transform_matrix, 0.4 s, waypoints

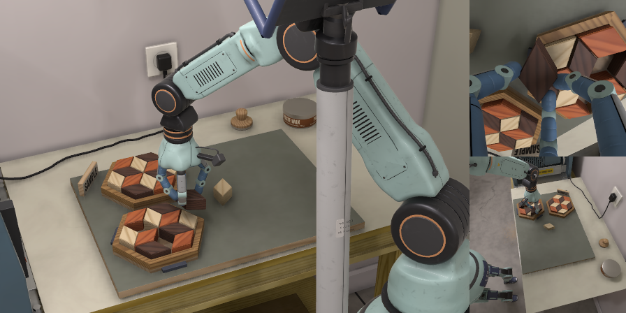R 400 347 109, -1 0 -100, -34 94 0, 31, tips 0 -41 147, 11 9 145, -12 9 145. Base. Camera -928 630 1111, 80 -24 -55, -30 -96 -1
matrix: -0.942 -0.335 -0.008 0.400 -0.335 0.942 -0.001 0.347 0.008 0.001 -1.000 0.109; gripper: 0.031; thumb: 0.000 -0.041 0.147; index: 0.011 0.009 0.145; middle: -0.012 0.009 0.145
base: 0.000 0.000 0.000

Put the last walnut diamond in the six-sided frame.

matrix: -0.845 -0.535 -0.011 0.386 -0.535 0.845 -0.002 0.434 0.010 0.005 -1.000 0.105; gripper: 0.016; thumb: 0.000 -0.034 0.146; index: 0.008 0.005 0.143; middle: -0.009 0.004 0.143
